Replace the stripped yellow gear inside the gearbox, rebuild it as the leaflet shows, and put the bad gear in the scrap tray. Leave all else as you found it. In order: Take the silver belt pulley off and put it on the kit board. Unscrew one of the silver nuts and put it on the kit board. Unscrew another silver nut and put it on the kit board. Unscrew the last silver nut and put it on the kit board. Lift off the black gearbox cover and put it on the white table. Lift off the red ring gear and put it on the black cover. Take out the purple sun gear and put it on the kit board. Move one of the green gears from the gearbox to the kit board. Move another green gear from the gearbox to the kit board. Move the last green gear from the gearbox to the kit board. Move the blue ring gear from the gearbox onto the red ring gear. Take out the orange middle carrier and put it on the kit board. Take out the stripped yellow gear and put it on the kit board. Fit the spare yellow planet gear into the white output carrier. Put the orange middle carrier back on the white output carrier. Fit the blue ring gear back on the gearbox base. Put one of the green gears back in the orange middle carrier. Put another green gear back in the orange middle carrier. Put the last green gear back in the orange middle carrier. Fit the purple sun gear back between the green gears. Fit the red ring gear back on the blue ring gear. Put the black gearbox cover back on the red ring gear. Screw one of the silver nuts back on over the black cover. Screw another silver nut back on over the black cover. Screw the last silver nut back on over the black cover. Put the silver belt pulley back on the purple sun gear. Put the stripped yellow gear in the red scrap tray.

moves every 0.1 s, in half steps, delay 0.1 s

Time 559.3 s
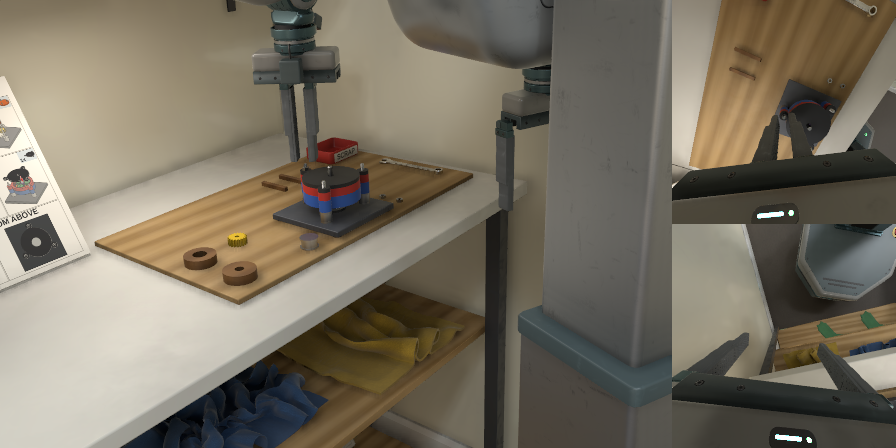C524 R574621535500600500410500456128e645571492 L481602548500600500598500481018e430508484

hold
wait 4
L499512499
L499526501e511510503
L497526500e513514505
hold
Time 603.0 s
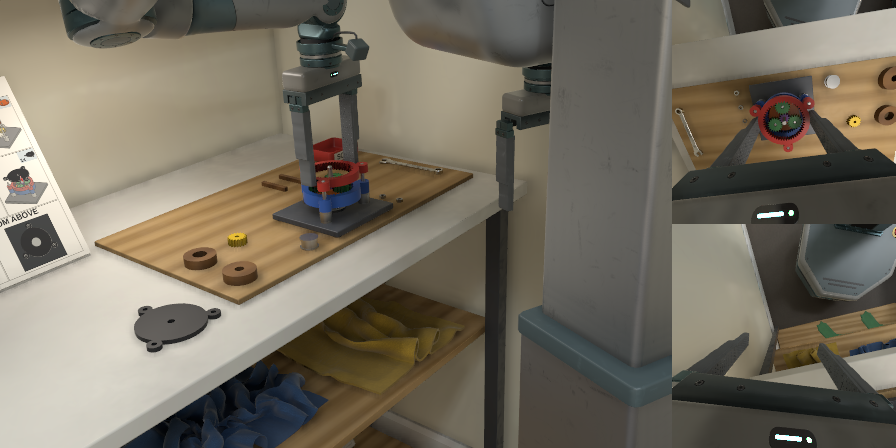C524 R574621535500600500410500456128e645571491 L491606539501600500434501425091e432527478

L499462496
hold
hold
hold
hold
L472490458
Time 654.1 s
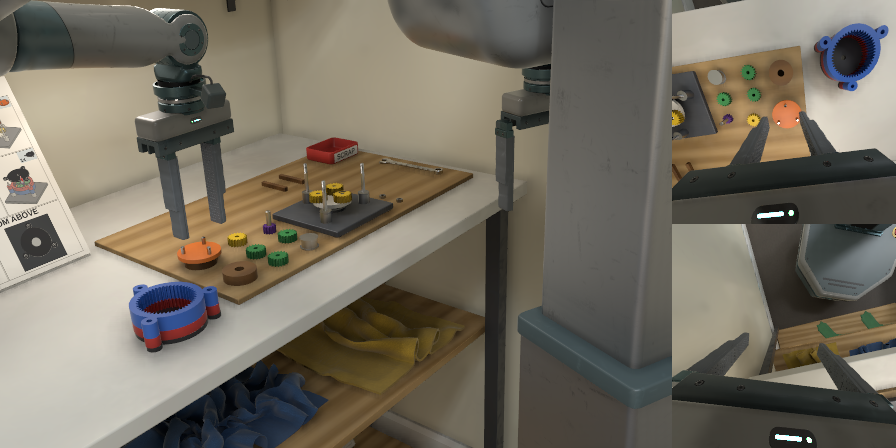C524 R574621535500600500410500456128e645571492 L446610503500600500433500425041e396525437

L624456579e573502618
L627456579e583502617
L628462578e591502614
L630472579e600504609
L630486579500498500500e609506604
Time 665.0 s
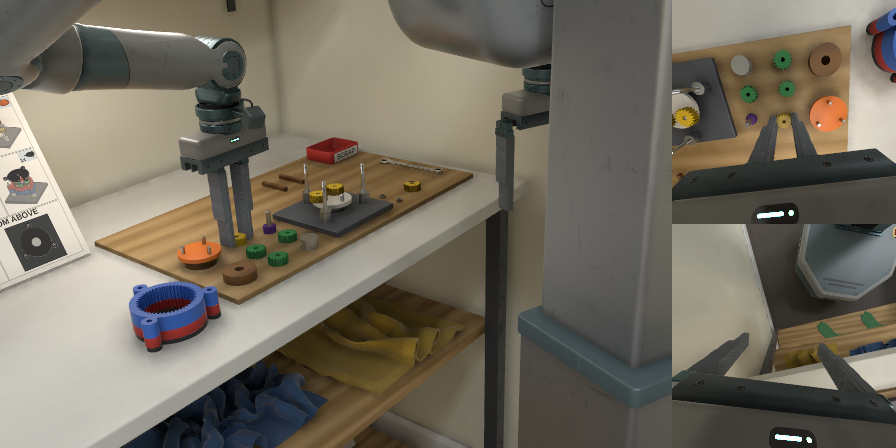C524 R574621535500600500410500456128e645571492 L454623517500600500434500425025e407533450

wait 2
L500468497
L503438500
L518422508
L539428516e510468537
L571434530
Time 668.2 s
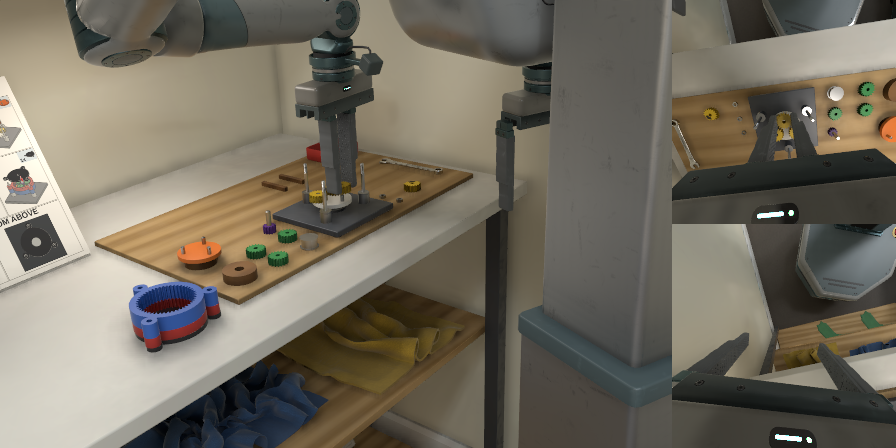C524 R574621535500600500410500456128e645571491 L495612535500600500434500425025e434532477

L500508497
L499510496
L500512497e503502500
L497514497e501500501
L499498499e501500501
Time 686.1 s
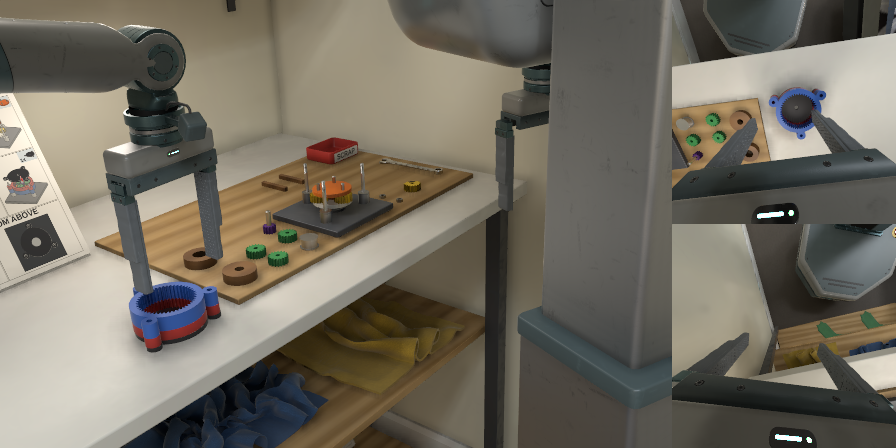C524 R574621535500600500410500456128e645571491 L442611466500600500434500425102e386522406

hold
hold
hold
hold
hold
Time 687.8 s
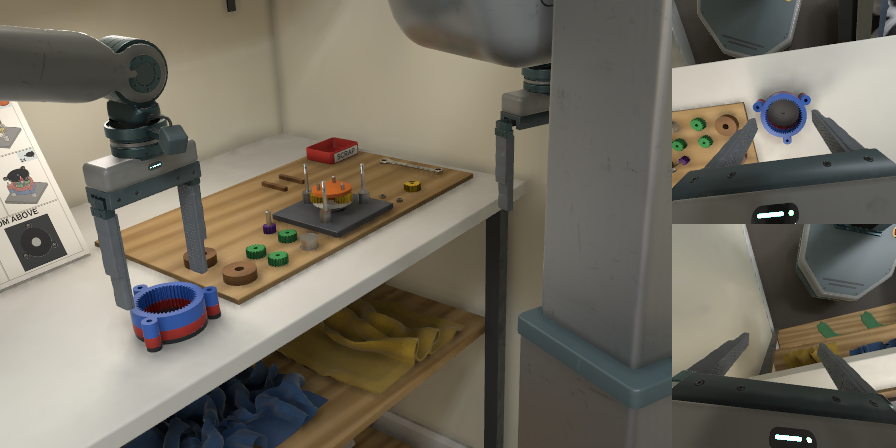C524 R574621535500600500410500456128e645571492 L439613461500600500434500425102e385520400

L503542500
L500536500
L501522499
hold
hold
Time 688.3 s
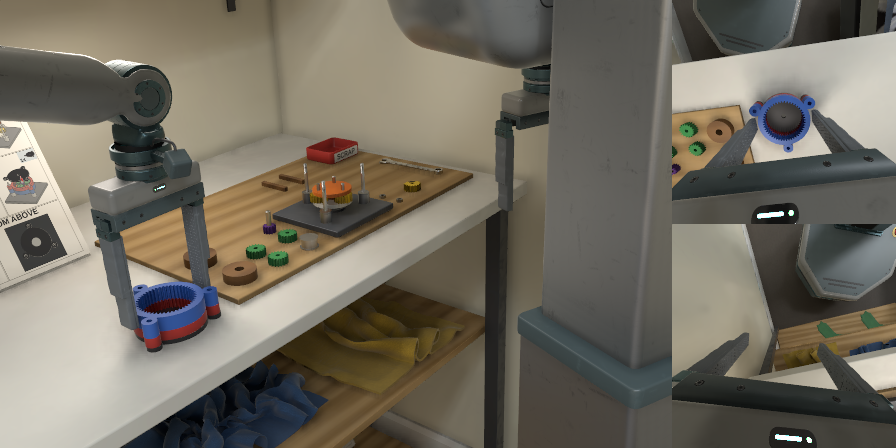C524 R574621535500600500410500456128e645571492 L439620462500600500434500425102e386523402

hold
L501498499500498500485
hold
hold
hold
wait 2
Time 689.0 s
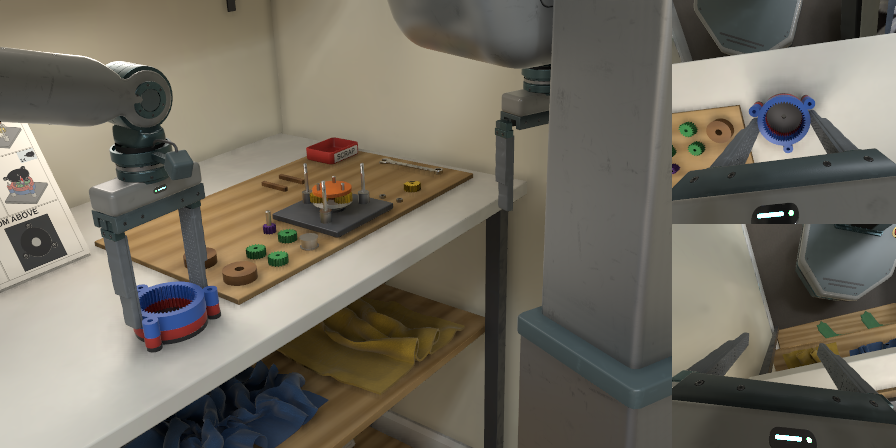C524 R574621535500600500410500456128e645571492 L439620462500600500435500424091e387523402

L501478499
L504458504
L523448534
L548454567500502500500
L569462599e524520621
L580464617e535522642
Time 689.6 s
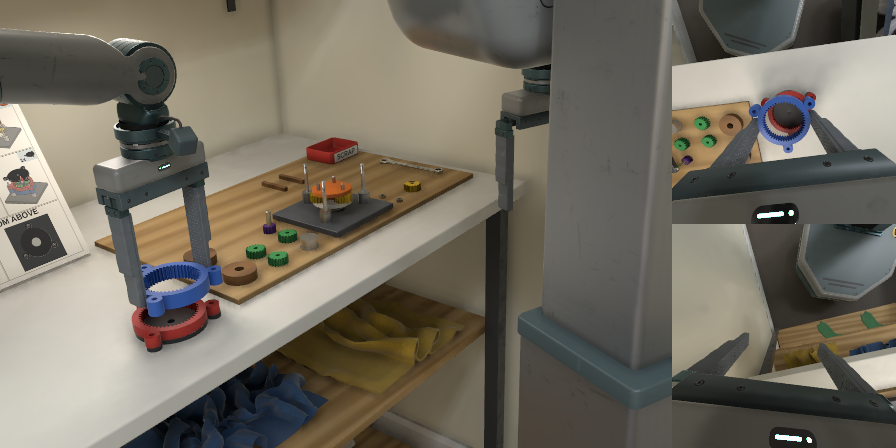C524 R574621535500600500410500456128e645571492 L442613466500600500435500424091e387522406

L584462624e546518648
L587462624e554518645
L587460624e562512641
L587460624e566504637
L587462624e573498633
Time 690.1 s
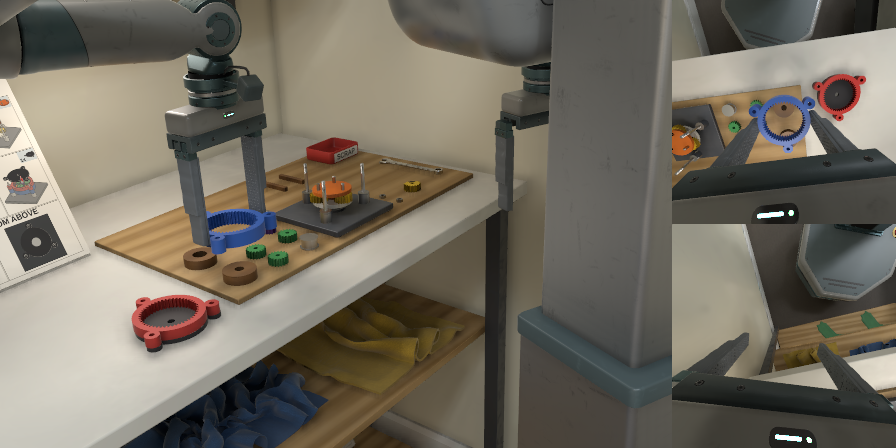C524 R574621535500600500410500456128e645571492 L459606492500600499434499424091e396527436

L586462627
L588472626501502499500
L586480627
L585490623
L581494618
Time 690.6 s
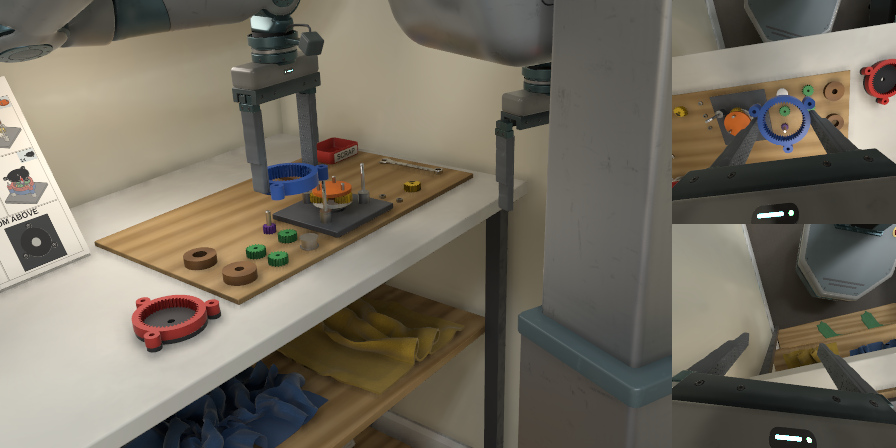C524 R574621535500600500410500456128e645571491 L477600518500600499434499425091e414526463

L568506598e589496576
L551514573
L527514541
L511508517
L500502503503500500500
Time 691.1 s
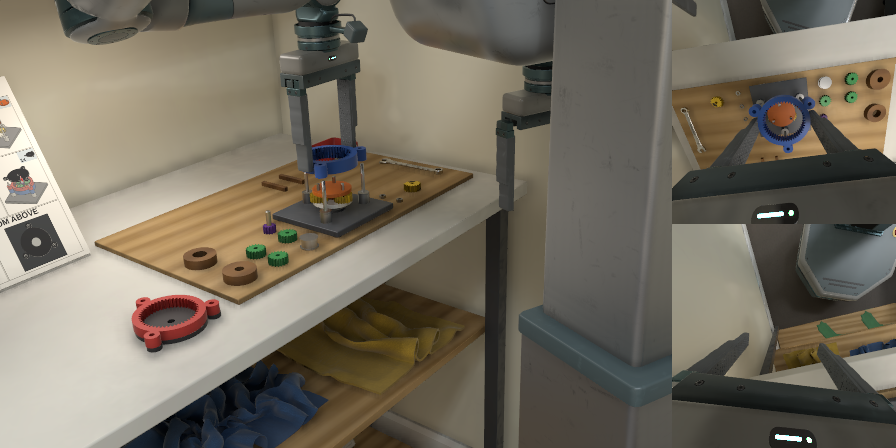C524 R574621535500600500410500456128e645571491 L491601538500600499434499425091e431526479

hold
hold
hold
hold
hold
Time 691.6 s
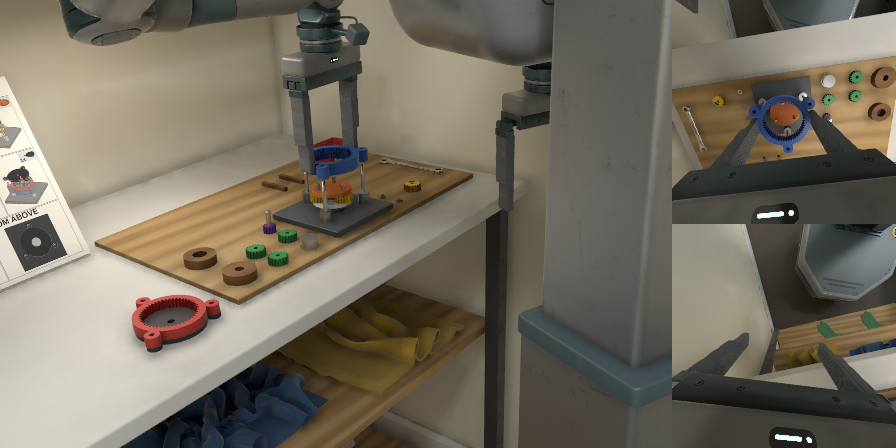C524 R574621535500600500410500456128e645571491 L491601539500600500434500425091e431526479

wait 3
L499496496
hold
L497496497
hold
hold
L499500496
L499506496
L499510496500498500500
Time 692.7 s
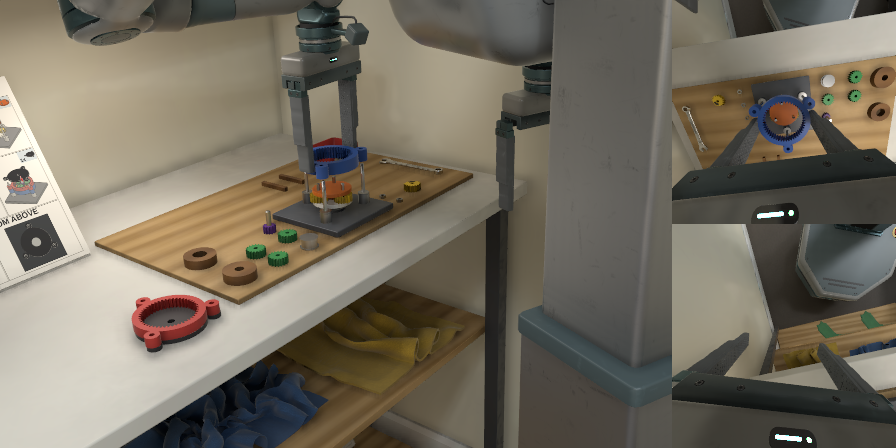C524 R574621535500600500410500456128e645571491 L491601539500600500434500425091e431526478

L500512497
L500512497
L500514497
L500514497
L499512499
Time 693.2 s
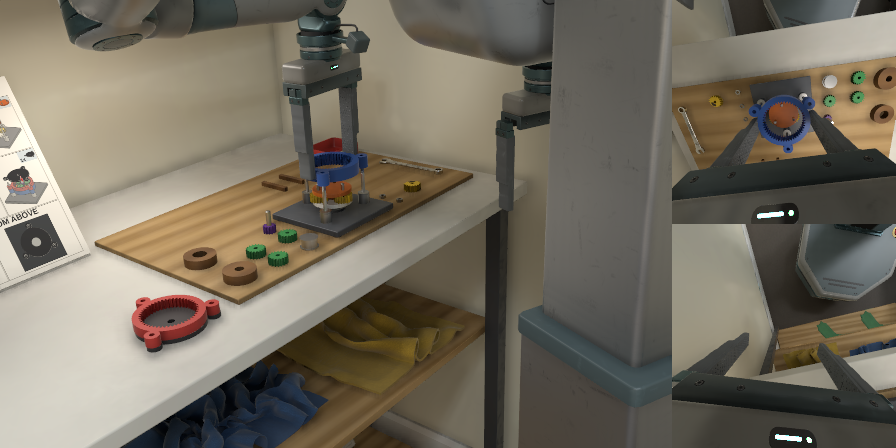C524 R574621535500600500410500456128e645571491 L491604539500600500434500425091e432528478

L500512497
L499512496
L500512497
L497512497
L499514496
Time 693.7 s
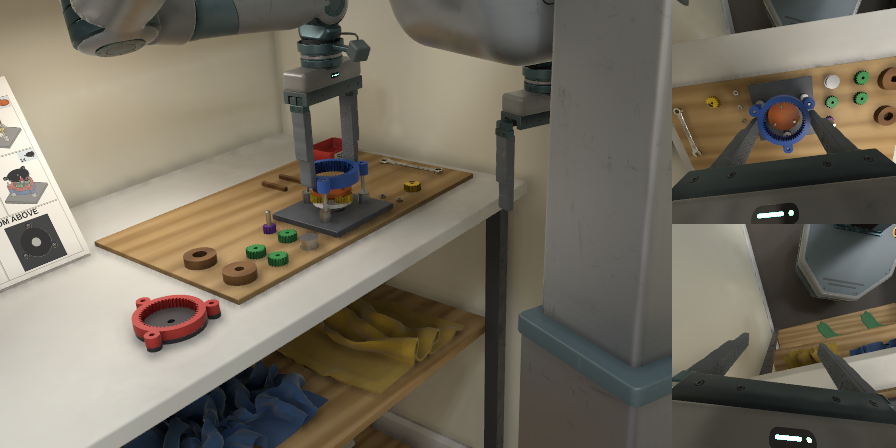C524 R574621535500600500410500456128e645571491 L491607539500600500434500425091e432529478

L499514496
L500514497
L500514497
L500512497
L499512496
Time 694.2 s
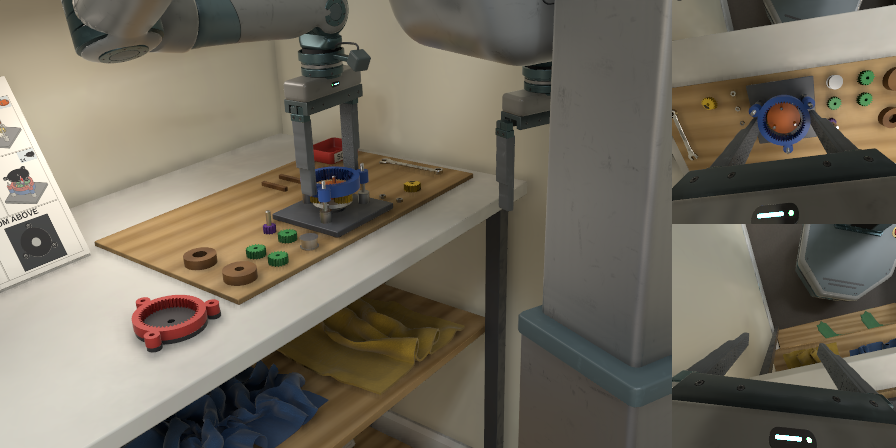C524 R574621535500600500410500456128e645571491 L491611539500600500434500425091e433531477

L499512496
L499512496
L499512496
L499512496
L499510496
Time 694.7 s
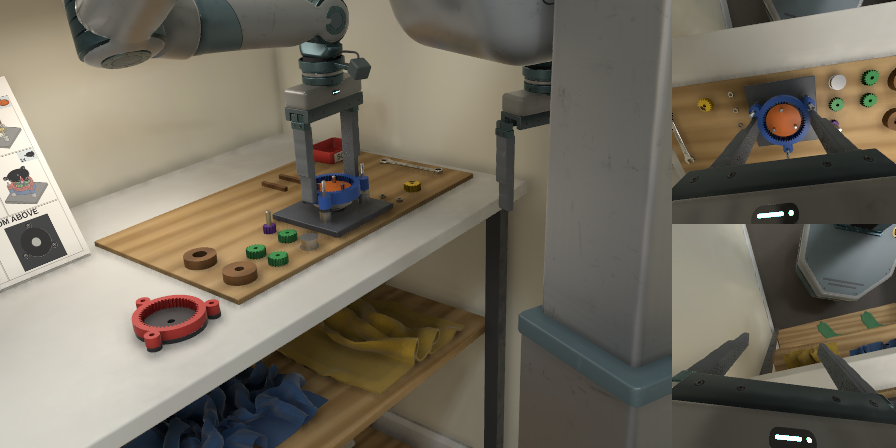C524 R574621535500600500410500456128e645571491 L491614539500600500434500425091e434533477

hold
hold
hold
L499500496500500500514
L499500496500500500511
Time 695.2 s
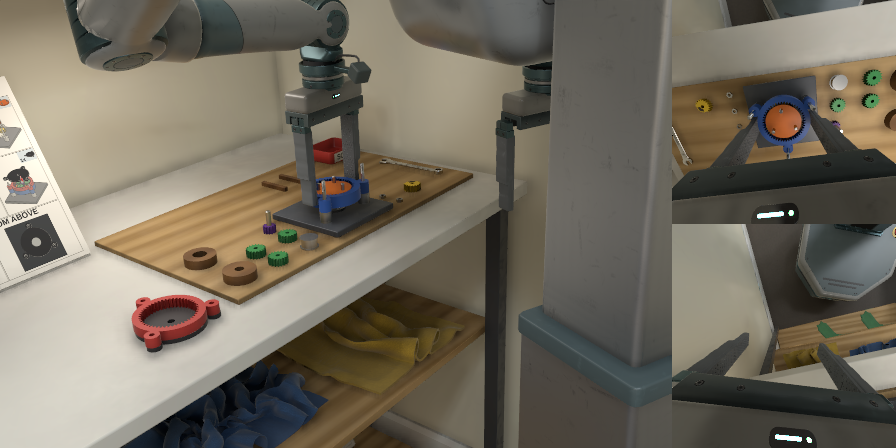C524 R574621535500600500410500456128e645571491 L491615539500600500434500425092e434533477

hold
L500498500
L500492500
L500456500
L499420499e484460512
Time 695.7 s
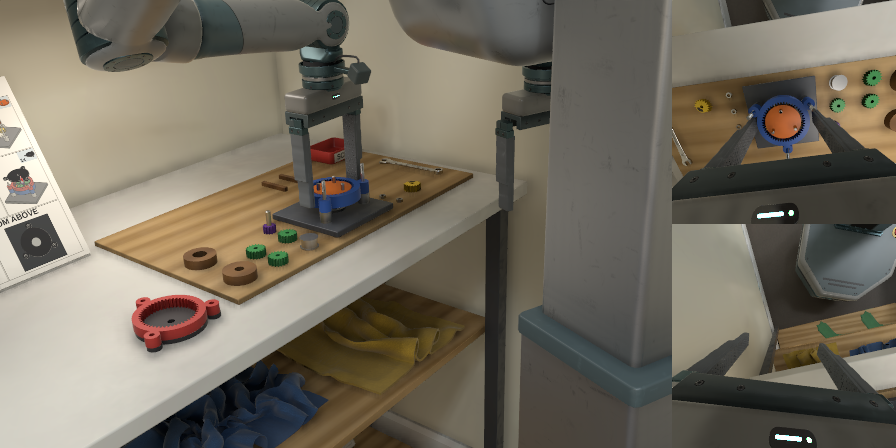C524 R574621535500600500410500456128e645571491 L491615539500600500434500425102e434534477

L499406499e481450515
L499422496
L499452496
L496476490500500500460
L479492457500500500460
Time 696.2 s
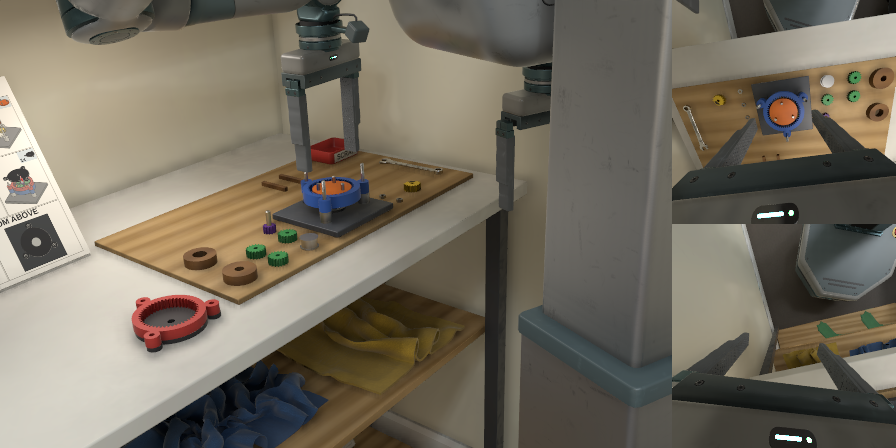C524 R574621535500600500410500456128e645571491 L491600539500600500434500425102e431526478

L458500416500500500460
L443504381499500499473
L435504367e408508411
L438512364e414510406
L442524371e422510406
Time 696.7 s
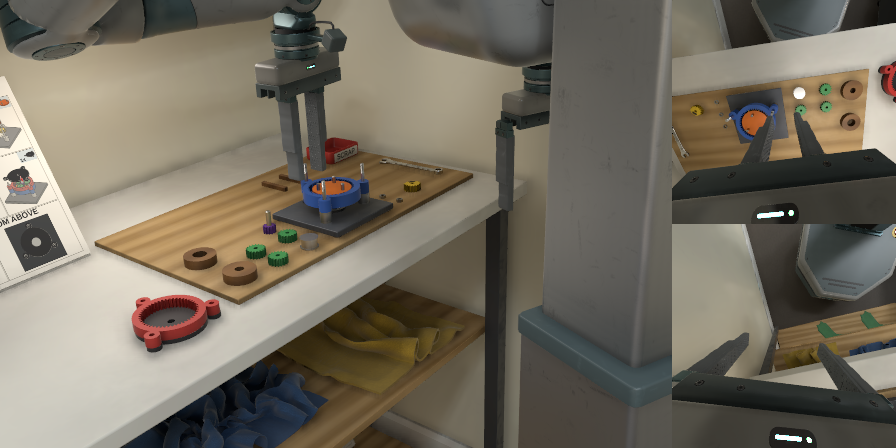C524 R574621535500600500410500456128e645571491 L481600520500600501434501425037e418527467

L450554389
L459582410499502501500
L469588434
L478576449
L487546471
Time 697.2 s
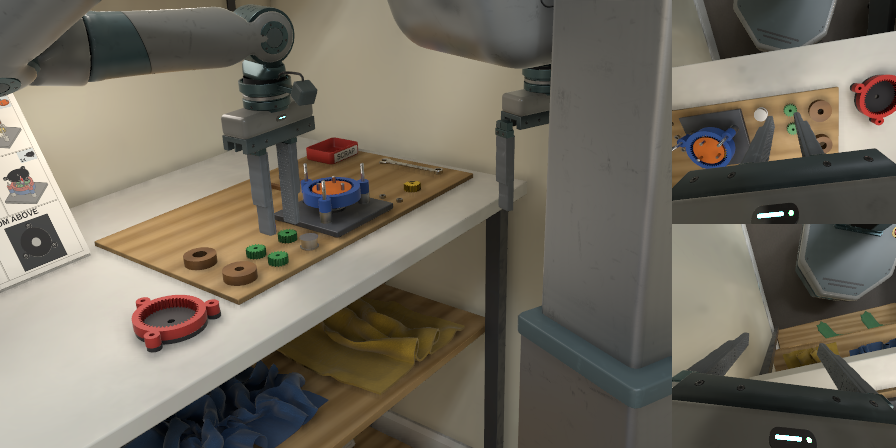C524 R574621535500600500410500456128e645571492 L472613500500600500433500425037e406533449

L494522484
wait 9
L501498499
hold
hold
L501512499
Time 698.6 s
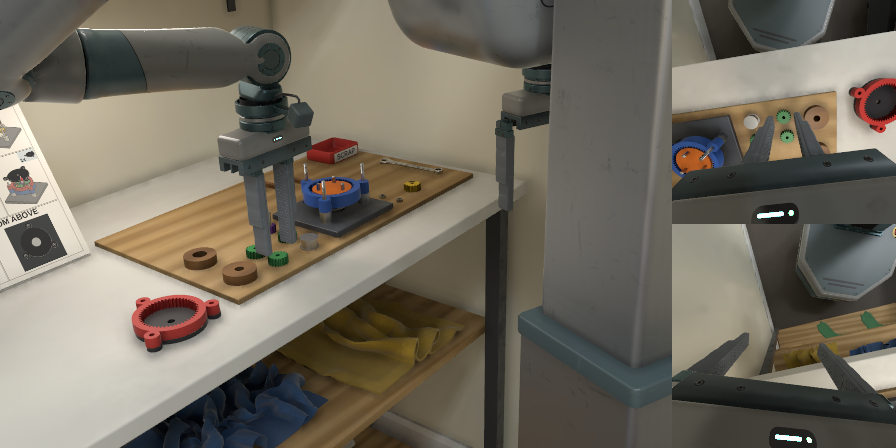C524 R574621535500600500410500456128e645571492 L471618498500600500433500425037e406536445

L501522499
L501528499
L500524500
L500516500
hold
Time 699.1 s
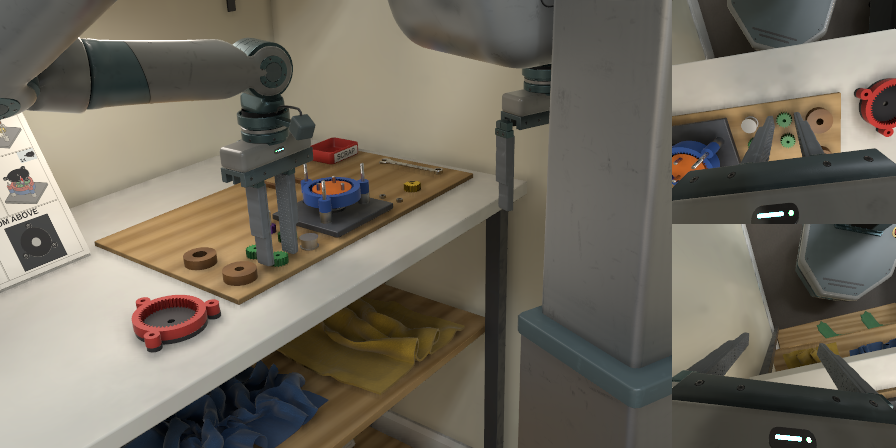C524 R574621535500600500410500456128e645571492 L471622498500600500433500425037e407538445

hold
L500498497
L500498497500500500482
hold
hold
hold
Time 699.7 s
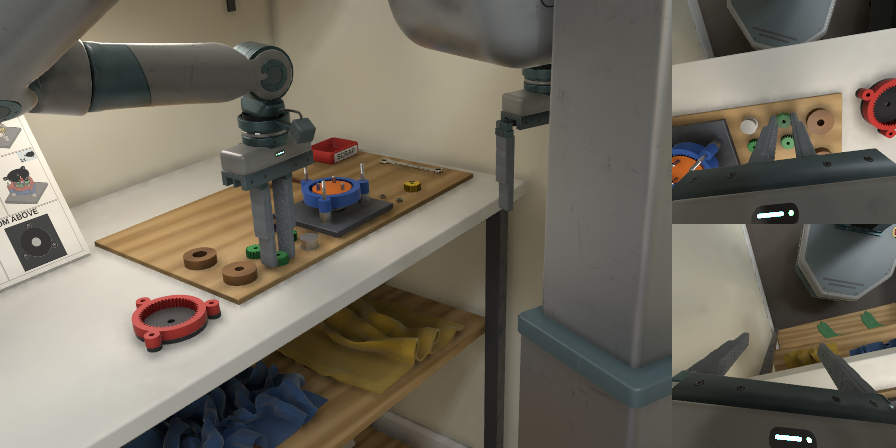C524 R574621535500600500410500456128e645571492 L471623498500600500433500425024e407538445

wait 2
L500466497e493480507
L500440500e488468511
L504432510500506500500e491464519
L512448525499516499500e503470533
L526448555500534500500e520466560
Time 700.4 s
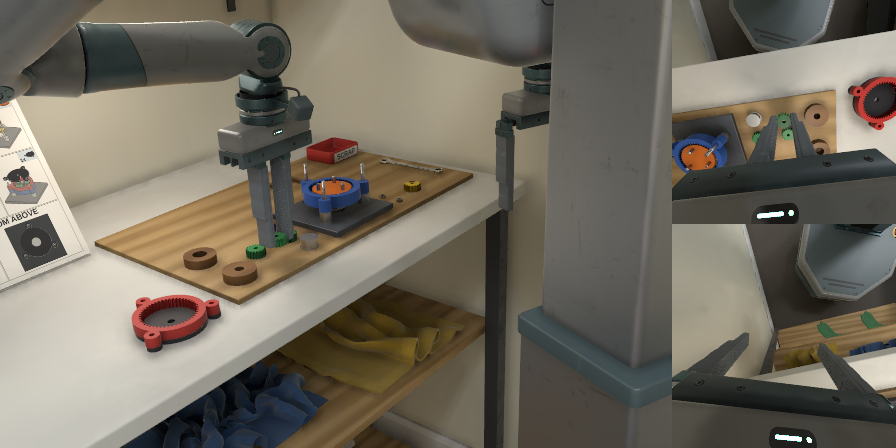C524 R574621535500600500410500456128e645571491 L471615499500600500432500426024e405534446

L539436584500550500500e536454587
L546424604500562500500e548444603
L552426613500568500500e558442604
L554448618500572500500e571454601
L557474624503574500500e583464597
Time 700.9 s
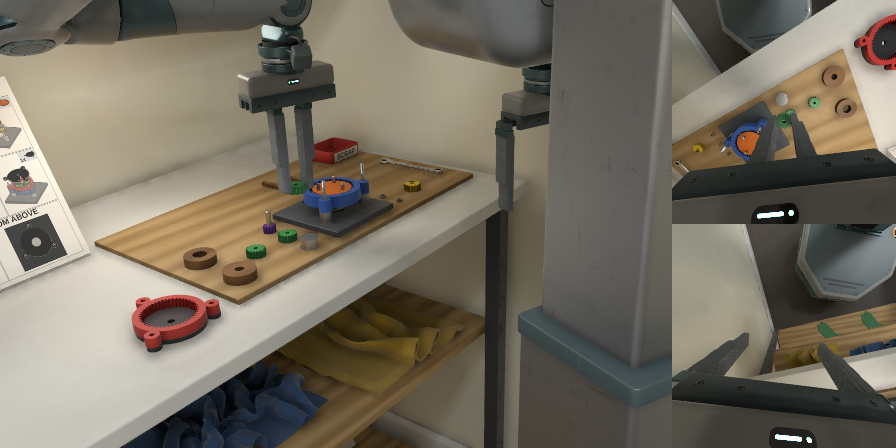C524 R574621535500600500410500456128e645571492 L480602517500600499409500458024e412525463

L557502621503574500500
L552522616503570500500
L540536591503556500500
L528540566503540500500
L515530535503522500500
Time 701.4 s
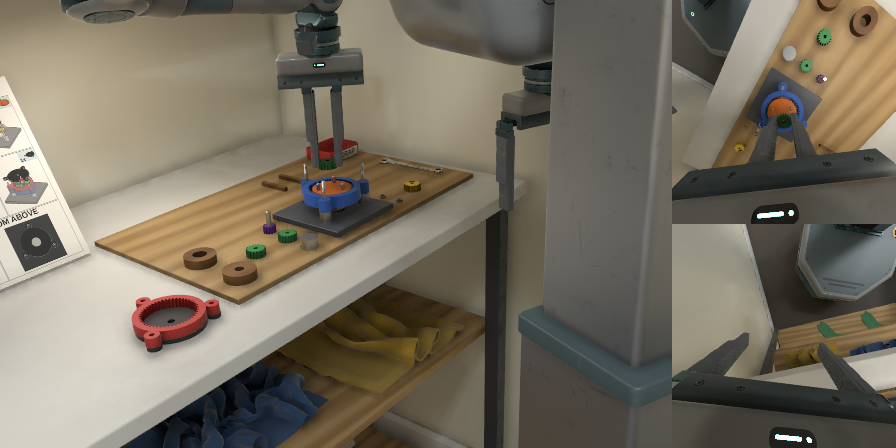C524 R574621535500600500410500456128e645571491 L491604541500600499400500506024e431520481

hold
hold
hold
hold
hold
hold
